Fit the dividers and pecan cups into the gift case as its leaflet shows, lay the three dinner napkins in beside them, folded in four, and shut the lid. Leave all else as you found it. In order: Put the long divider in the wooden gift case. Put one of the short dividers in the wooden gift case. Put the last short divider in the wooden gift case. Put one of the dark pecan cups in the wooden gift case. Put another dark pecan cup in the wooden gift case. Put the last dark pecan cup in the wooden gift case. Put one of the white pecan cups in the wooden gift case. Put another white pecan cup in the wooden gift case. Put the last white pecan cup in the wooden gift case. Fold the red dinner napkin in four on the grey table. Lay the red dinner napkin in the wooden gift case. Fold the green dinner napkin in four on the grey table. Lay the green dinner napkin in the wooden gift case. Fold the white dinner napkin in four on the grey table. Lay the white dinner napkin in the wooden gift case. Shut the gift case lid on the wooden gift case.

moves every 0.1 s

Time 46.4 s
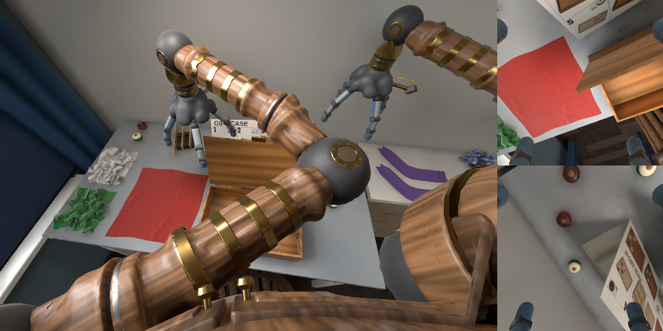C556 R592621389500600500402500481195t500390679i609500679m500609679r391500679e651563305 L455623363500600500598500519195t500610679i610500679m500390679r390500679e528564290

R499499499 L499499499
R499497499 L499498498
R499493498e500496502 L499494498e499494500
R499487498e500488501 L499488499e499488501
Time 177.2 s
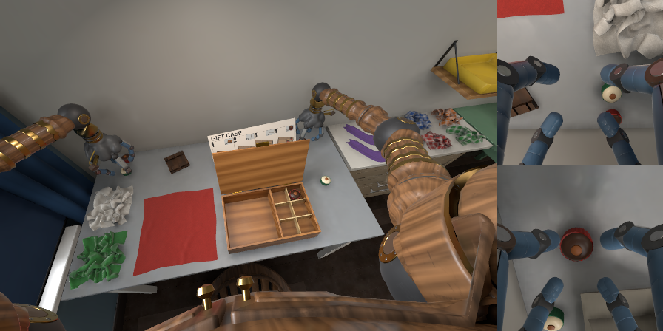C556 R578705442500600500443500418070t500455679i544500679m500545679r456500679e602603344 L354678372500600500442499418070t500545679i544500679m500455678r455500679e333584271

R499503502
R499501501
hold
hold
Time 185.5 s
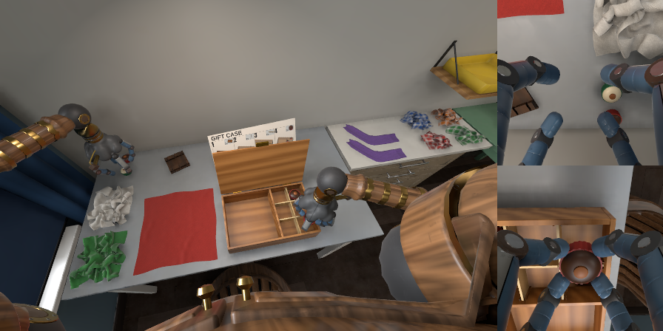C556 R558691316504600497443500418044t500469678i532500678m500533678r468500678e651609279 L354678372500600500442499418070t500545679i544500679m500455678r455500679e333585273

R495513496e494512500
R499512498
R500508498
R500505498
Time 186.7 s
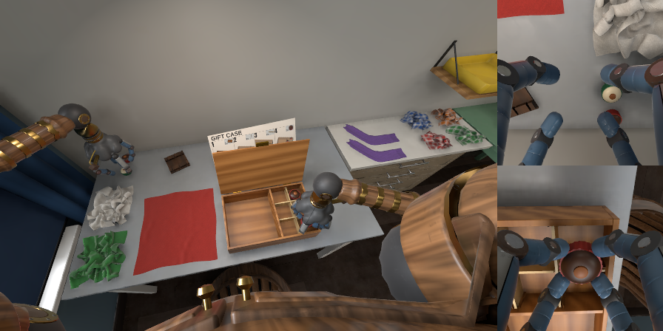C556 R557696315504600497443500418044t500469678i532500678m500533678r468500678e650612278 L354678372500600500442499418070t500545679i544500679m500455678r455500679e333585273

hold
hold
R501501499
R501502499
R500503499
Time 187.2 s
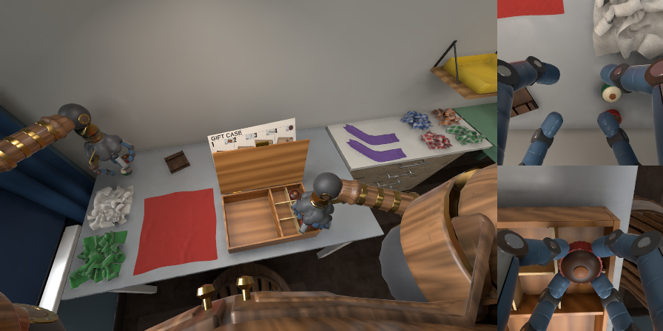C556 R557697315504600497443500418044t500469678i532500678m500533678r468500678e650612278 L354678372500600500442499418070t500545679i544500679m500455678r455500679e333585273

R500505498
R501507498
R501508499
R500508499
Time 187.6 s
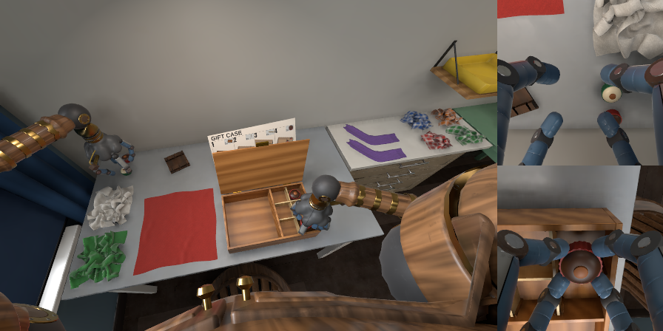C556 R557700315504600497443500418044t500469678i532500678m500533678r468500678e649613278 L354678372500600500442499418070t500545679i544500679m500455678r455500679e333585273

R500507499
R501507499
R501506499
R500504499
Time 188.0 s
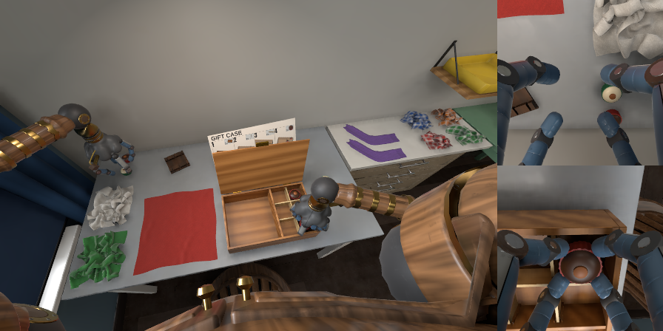C556 R557703315504600497443500418044t500469678i532500678m500532678r468500678e649614278 L354678372500600500442499418070t500545679i544500679m500455678r455500679e333585273

hold
hold
Rt500506497i491501497m501492497r508500497
Rt500502499i497500499m500497499r503500499
Rt500499500i501500500m500501500r499500500
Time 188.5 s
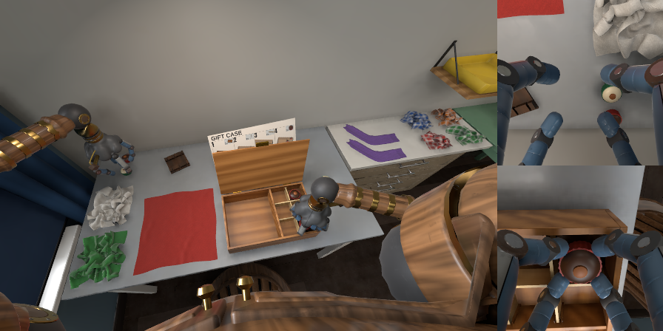C556 R557703315504600497443499418044t500468679i532499679m500532678r468500678e649614278 L354678372500600500442499418070t500545679i544500679m500455678r455500679e333585273

R501500498t500499500i501500500m500502500
Rt500498500i502500500m500503500r498500500
Rm501503500r497500500
Rt500498500i502501500m501504501
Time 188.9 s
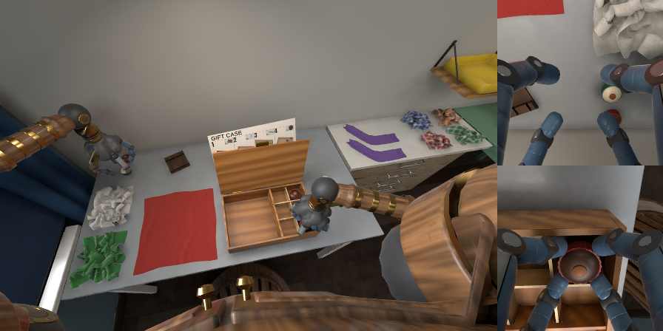C556 R557703315504600497443500418046t500466679i533499678m499532677r467500678e649614277 L354678372500600500442499418070t500545679i544500679m500455678r455500679e333585273

Ri503501500
Rt500498500m502505501r497500501
R500499499t500494500i507501500m502510501r493500501
Rt500493500i508501501m502511502r492500501
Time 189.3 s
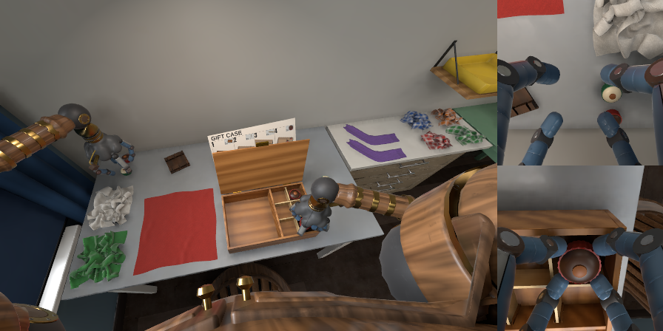C556 R557703315504600497443500418049t500465678i535499678m499534677r465500678e649614278 L354678372500600500442499418070t500545679i544500679m500455678r455500679e333585273

R500499499t500493501i508502501m502512502r491500501
Rt500493502i508502502m503512503r491500502
R500499498i507502502m503509503r492499502e499503498
Rt500498501i501501501m502502501r498499501
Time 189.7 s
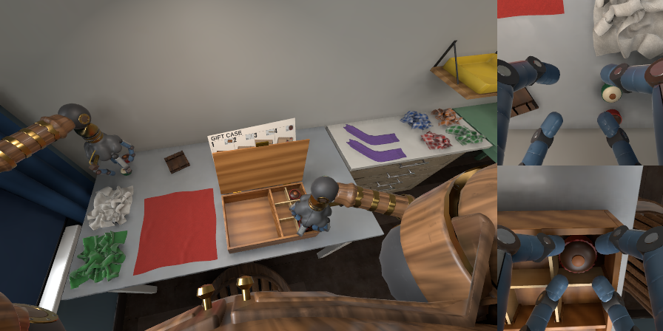C556 R557702315504600496443500418055t500462677i538499677m498537677r464501677e649614277 L354678372500600500442499418070t500545679i544500679m500455678r455500679e333585273

Rt500502499i495501498m502496499r504499499
Rt500506498i490501497m502491497r510500497
R500501499t500506498
R500498500t500496502i506500503m500506503r493500503
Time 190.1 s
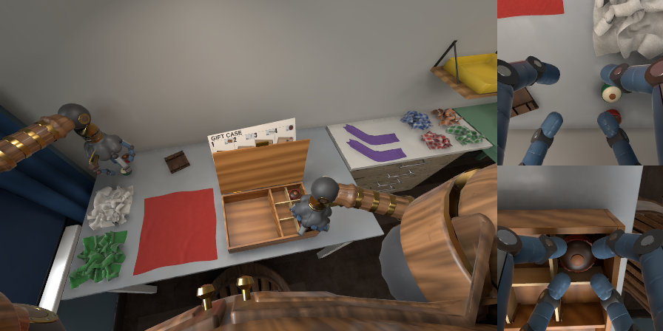C556 R557702315504600497443500418044t500467676i530500675m500530675r471500675e649614277 L354678372500600500442499418070t500545679i544500679m500455678r455500679e333584273

R500494499t500494503m500509504r490500504
R501490499
R501491499
hold
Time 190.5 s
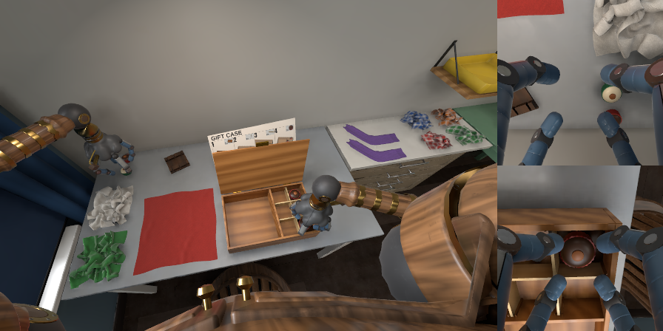C556 R557699315504600497443500418058t500461679i539500679m500539679r462500679e649613277 L354678372500600500442499418070t500545679i544500679m500455678r455500679e333584273

R500499499
hold
R501498500t500496500i505500500m500505500r495500500 Lt500499500i498500499
R502496501t500495500i506500500m500506500r494500500 L499499500t500495499i493500498m500505499r506500499
R504492502 L498498501t500498500i499500500m500501500r501500500
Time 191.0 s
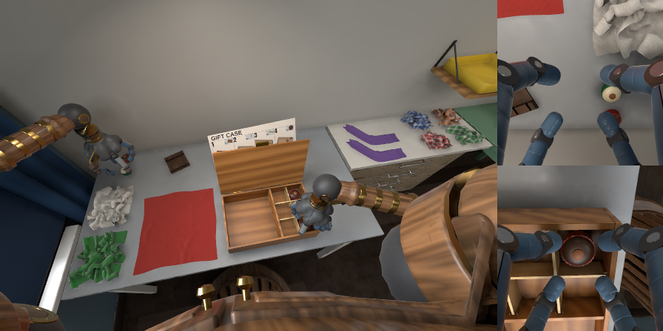C556 R557698315504600497443500418066t500457679i543500679m500543679r458500679e650612278 L354678372500600500442499418068t500543679i542500678m500456678r456500679e333584273

R506486504t500498500 L497497503501500500500t500497499i497500499m500504499r504500499
R509481507 L496497505502500500500t500501501i502500501m500500501r499500501
R513476511 L494497506502500501500
R516474515e508483500 L493496508502500501500
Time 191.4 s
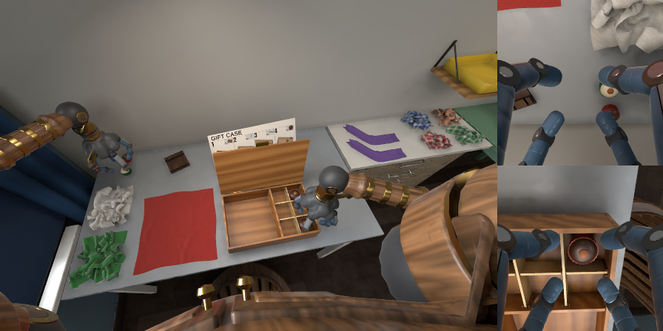C556 R561690319504600497443500418070t500456679i545500679m500545679r455500679e652606278 L352677375499600502442501418065t500543679i542500679m500457679r457500679e333584273

R520475519 L492495509503500500500
R523479523 L491495510503500500500
R526483526501500500500 L490495510503500501500
R527486528501500501500 L491496510503500501500
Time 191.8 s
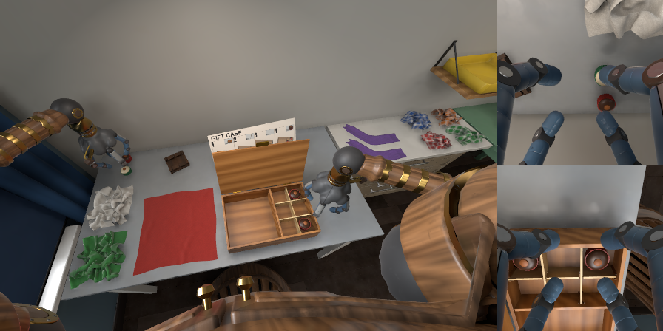C556 R571680329504600497443500418070t500455679i545500679m500545679r455500679e656597277 L347675380499600505442504418066t500543679i542500679m500457679r457500679e333584274

R528488529 L491496509503500501500
R529488529501500501500 L491495509503500501500
R529488529e504488498 L491495509e502496506
R529488529 L491495509503500500500
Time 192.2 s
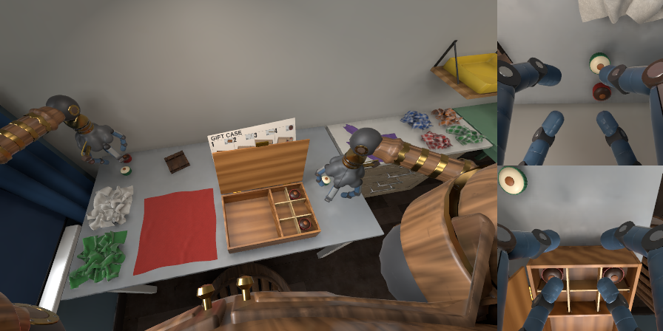C556 R584675343502600498443499418070t500455679i545500679m500545679r455500679e659589275 L343674385498600509442506419066t500543679i542500679m500457679r457500679e334583276

R528489530501500500500 L491495510503500501500
R528489530501500501500 L491496509503500501500
R529488529 L491496510503500501500
R528488528502500500500 L491496509503500500500
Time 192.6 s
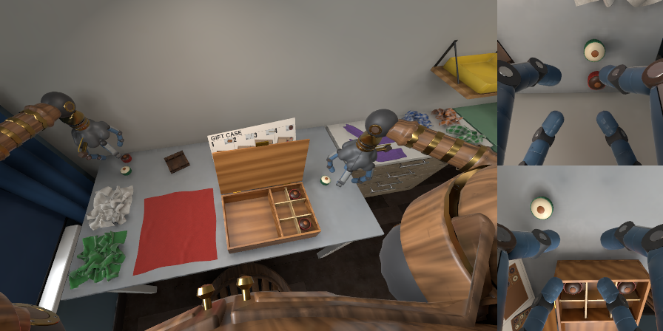C556 R595670355501600498443499418070t500455679i545500679m500545679r455500679e660584276 L339672389497599512442509419066t500543679i542500679m500457679r457500679e334583277

R525489526502500500500 L492496508502500500500
R522490522 L493496506502500501500
R518492518 L494496506502500501500
R513495512501501500500 L496497504
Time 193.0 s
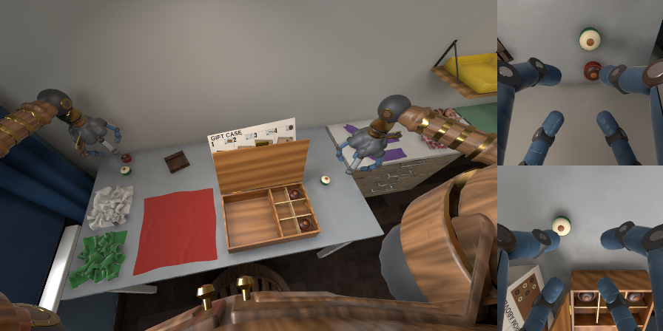C556 R606666367500600499443499418070t500455679i545500679m500545679r455500679e660581279 L336670393497599516442511419066t500543679i542500679m500457679r457500679e335583279

R508496508 L497499502501500500500
R504497504 L498499500
hold
hold
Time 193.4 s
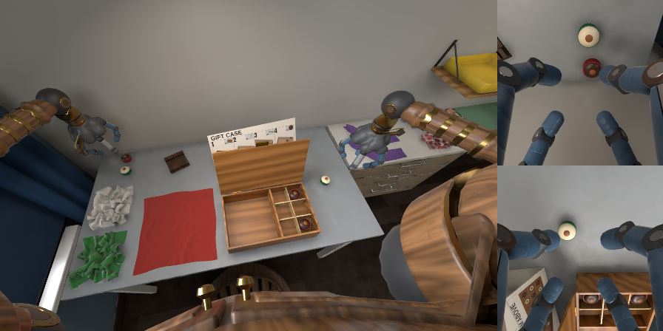C556 R609665369500600500443500418070t500455679i545500679m500545679r455500679e660580279 L335670394497599516442511419066t500543679i542500679m500457679r457500679e335583279

hold
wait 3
L501499499
hold
R501499499
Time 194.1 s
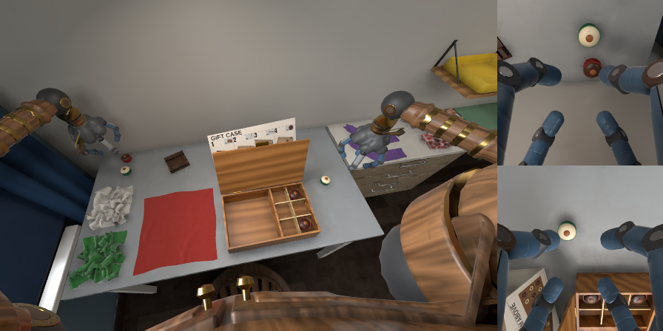C556 R608665369500600500443500418070t500455679i545500679m500545679r455500679e660580279 L335670394497599516442511419066t500543679i542500679m500457679r457500679e335583279

hold
hold
hold
R499503499 L500503499
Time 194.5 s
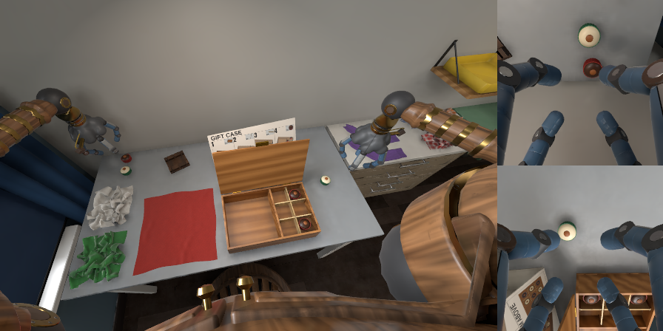C556 R609665369500600500443500418070t500455679i545500679m500545679r455500679e660580279 L335670394497599516442511419066t500543679i542500679m500457679r457500679e335583279

R499510499e499509504 L500510499e502508503
R500518499e499517503 L500518499e501516503
R500523499e499523503 L500523499e502523503
R500522499e499523503 L500522499e502523503
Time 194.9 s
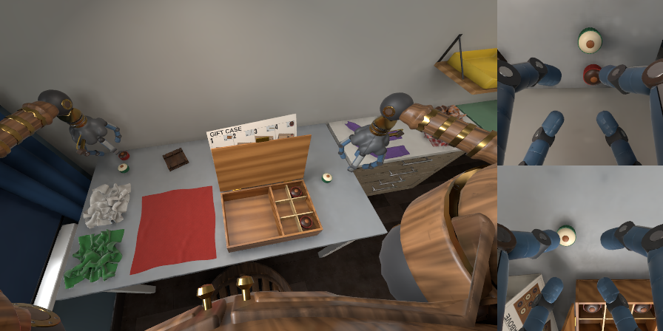C556 R609667369500600500443500418070t500455679i545500679m500545679r455500679e660580279 L335672394497599516442511419066t500543679i542500679m500457679r457500679e335582279

R500521499e499523503 L500522499e502523503
R500521499e499522503 L500521499e502523503
R500520499e499521503 L500520499e502522503
R499519499e499521503 L500519499e501521503
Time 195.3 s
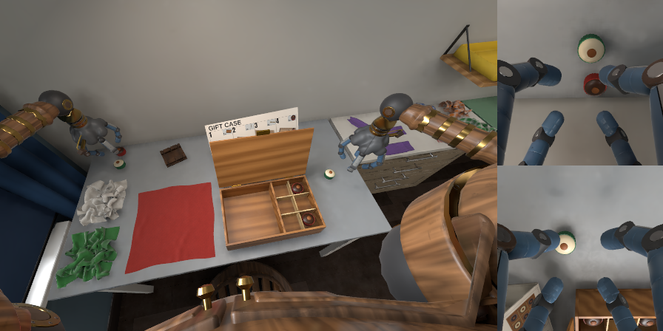C556 R609667369500600500443500418070t500455679i545500679m500545679r455500679e660580279 L335672394497599516442512419066t500543679i542500679m500457679r457500679e335583280

R499519499e499522503 L500519499e501521502
R500517499e500520503 L500516499e501520502
R500510499e500514503 L500510499e501515501
Le501505502
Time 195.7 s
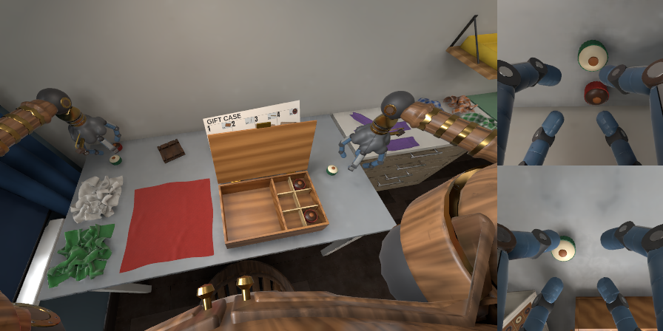C556 R608665369500600500443500418070t500455679i545500679m500545679r455500679e660580279 L335670394497599516442512419066t500543679i542500679m500457679r457500679e335582279

hold
hold
hold
R500500499
hold
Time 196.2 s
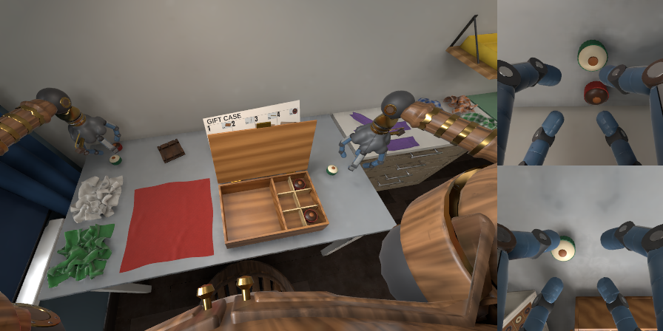C556 R609665369500600500443500418070t500455679i545500679m500545679r455500679e660580279 L335670394497599516442511419066t500543679i542500679m500457679r457500679e335582280

L499500500
L498501502
L496503505
L494504508501500500500
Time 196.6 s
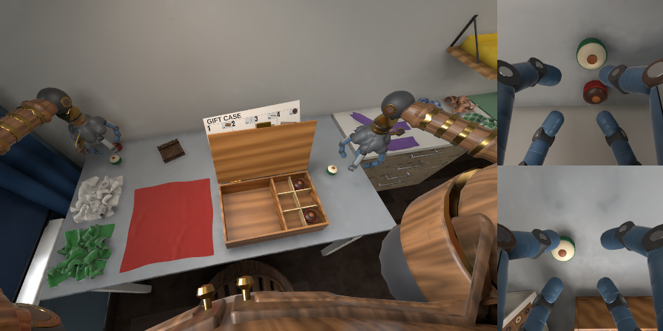C556 R609665369500600500443500418070t500455679i545500679m500545679r455500679e660580279 L334670396497599516442511419066t500543679i542500679m500457679r457500679e336583281

L492505511501499500500
L491506513
L490507514
L489507514
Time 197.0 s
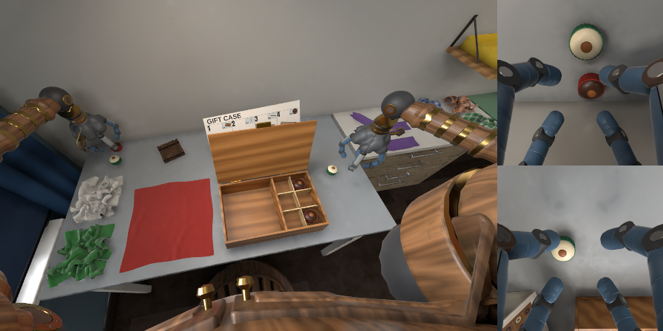C556 R609665369500600500443500418070t500455679i545500679m500545679r455500679e660580279 L330674402497599517443512419066t500543679i542500679m500457679r457500679e340585287

L490506514
L492506513
L493505510
L495503506
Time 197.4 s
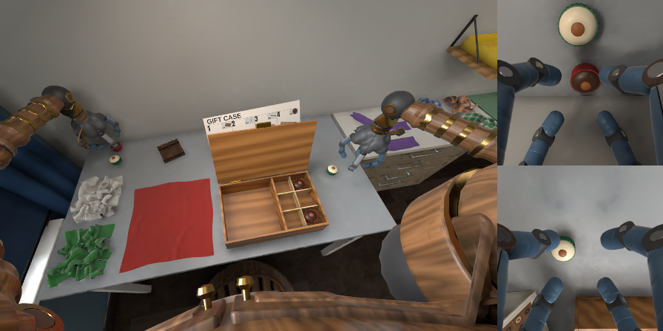C556 R609665369500600500443500418070t500455679i545500679m500545679r455500679e660580279 L326677408497599517443512419066t500543679i542500679m500457679r457500679e345587295

L496501504
L497500502
hold
hold
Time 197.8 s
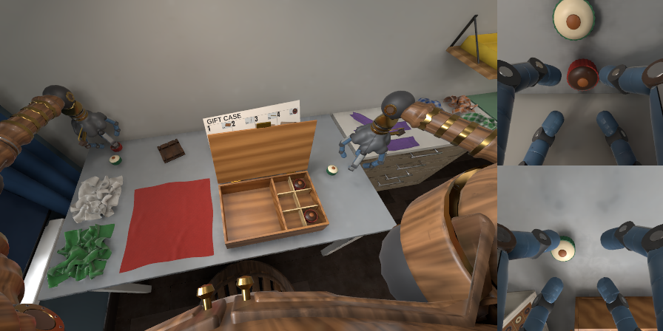C556 R609665369500600500443500418070t500455679i545500679m500545679r455500679e660580279 L325677410497599517443512419066t500543679i542500679m500457679r457500679e347587297

L500501499
L499504500
L498508501
L498510503
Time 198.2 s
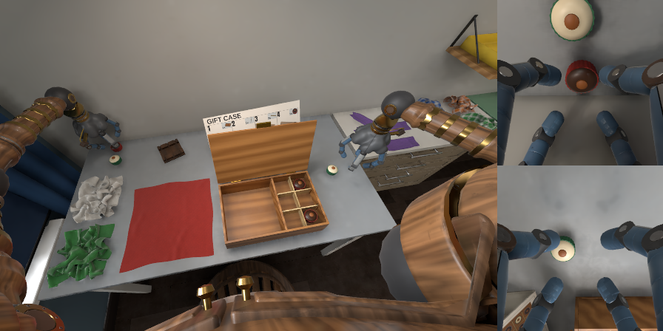C556 R609665369500600500443500418070t500455679i545500679m500545679r455500679e660580279 L325680410497599517443512419066t500543679i542500679m500457679r457500679e348588298

L498513504e513504513
L498515504
L498516503
L498517501
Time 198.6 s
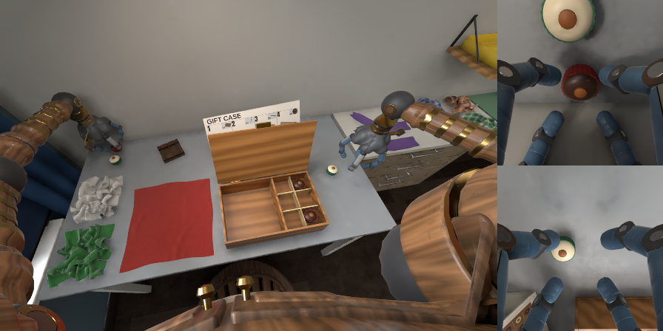C556 R609665369500600500443500418070t500455679i545500679m500545679r455500679e660580279 L324688412497599517443512419066t500543679i542500679m500457679r457500679e353591302

L499515500
L500512499
L501508498
L500504498
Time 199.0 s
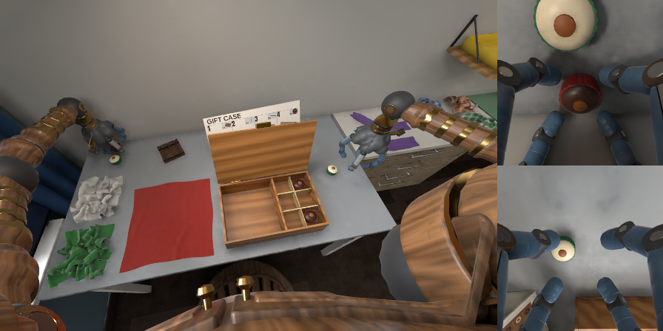C556 R609665369500600500443500418070t500455679i545500679m500545679r455500679e660580279 L323693412497599517443512419066t500543679i542500679m500457679r457500679e356594304

L499501499
L500500499
hold
hold
Lt500496500i497500500m500503500r504500500
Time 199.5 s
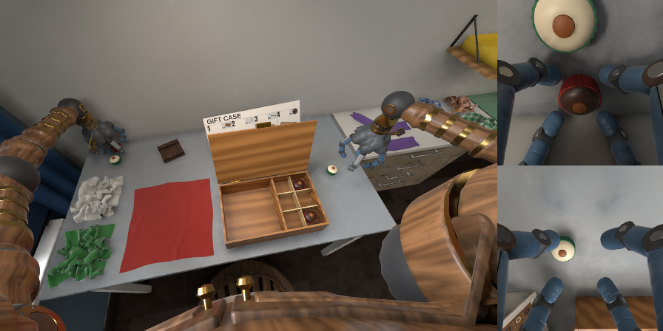C556 R609665369500600500443500418070t500455679i545500679m500545679r455500679e660580279 L323693413497599517443512419066t500543679i542500679m500457679r457500679e356594305

Lt500494500i495500500m500505500r506500500
Lt500494500i495500500m500505500r506500500
Lt500494500i495500500m500505500r506500500
Lt500494500i495500500m500505500r506500500
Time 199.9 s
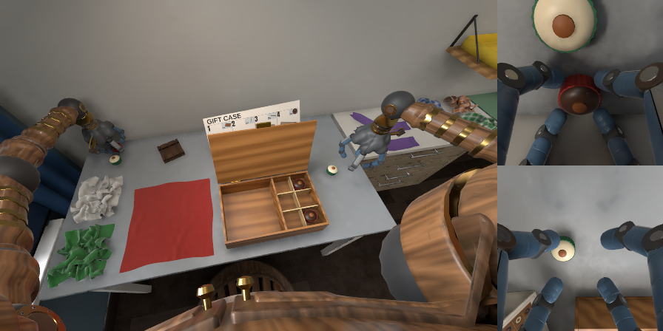C556 R609665369500600500443500418070t500455679i545500679m500545679r455500679e660580279 L323693413497598517443512419053t500536679i537500679m500463679r463500679e356594305

Lt500494500i495500500m500505500r506500500
Lt500493500i495500500m500505500r506500500
Lt500499499i499500499m500501499r503500499
Lt500496497i495500497m500506497r506500497
Lt500492496i490501495m500510495r510500495
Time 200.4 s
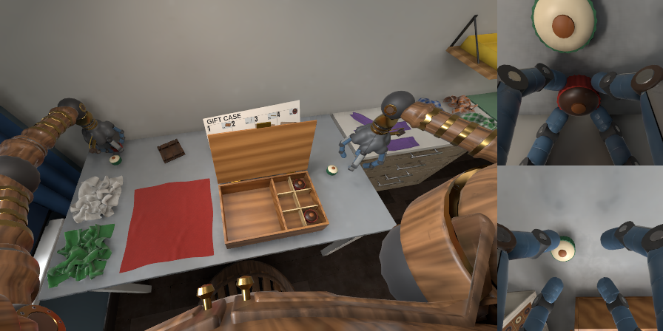C556 R609665369500600500443500418070t500455679i545500679m500545679r455500679e660580279 L323693413497599517443512419045t500531679i534500679m501466679r469500679e356594305

Lt500490496i487501495m499513495r513500494
Lr512500495
hold
Lm500512495
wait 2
L500496498
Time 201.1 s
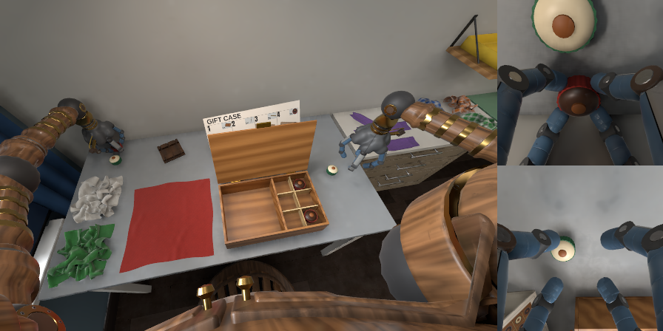C556 R609665369500600500443500418070t500455679i545500679m500545679r455500679e660580279 L323693413497598517443512419044t500530679i533500679m500467678r469500679e356594304

L500493498
L500489497
L501485496
L501479495
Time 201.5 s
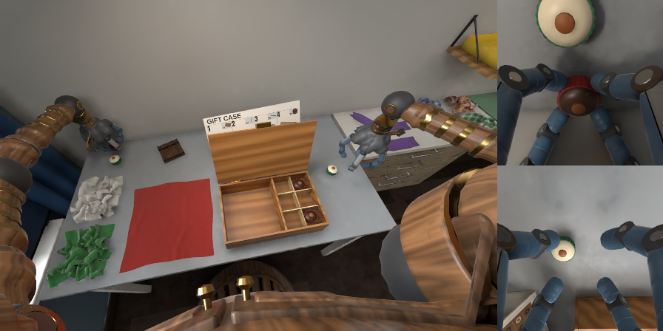C556 R609665369500600500443500418070t500455679i545500679m500545679r455500679e660580279 L323689412496598517443512419044t500530679i533500679m500467678r469500679e353593302

L501474494e490486493
L502469493e488483491
L504468490e487485489
L513474484e484488483
